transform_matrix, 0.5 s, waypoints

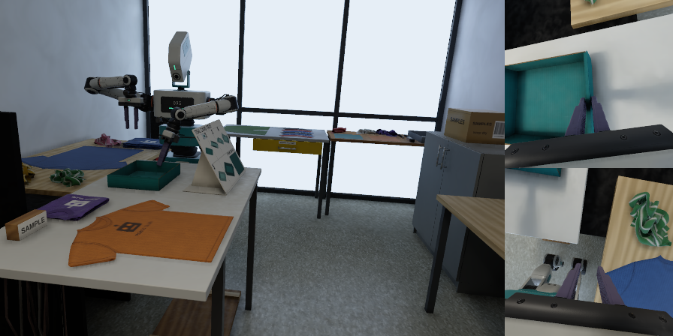R 307 -214 178, 1 0 -100, 0 -100 0, 40. L 593 59 50, 20 -30 -93, -98 -8 -19, 14. Base. Camera 2278 708 480, -96 -11 -24, -12 99 4
right matrix: 1.000 0.000 0.006 0.307 0.000 -1.000 0.003 -0.214 0.006 -0.003 -1.000 0.178; gripper: 0.040
left matrix: 0.023 -0.979 0.202 0.593 -0.951 -0.083 -0.297 0.059 0.307 -0.186 -0.933 0.050; gripper: 0.014
base: 0.000 0.000 0.000

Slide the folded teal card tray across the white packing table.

right matrix: 1.000 0.013 0.005 0.308 0.013 -1.000 0.006 -0.215 0.006 -0.006 -1.000 0.178
left matrix: 0.026 -0.977 0.209 0.667 -0.951 -0.088 -0.295 0.073 0.307 -0.192 -0.932 0.050
base: 0.000 0.000 0.001
